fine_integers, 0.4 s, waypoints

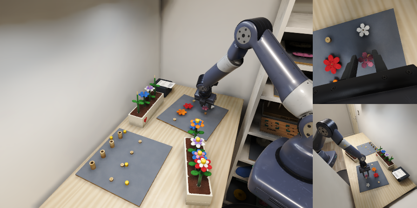R 573 -194 67, 11 -42 -90, -97 -24 -1, 37. Base. Camera 86 654 733, 60 -56 -57, -68 -73 -1
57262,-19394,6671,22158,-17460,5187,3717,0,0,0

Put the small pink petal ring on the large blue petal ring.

61616,-14153,12108,24961,-14106,5818,2749,-4,1,5
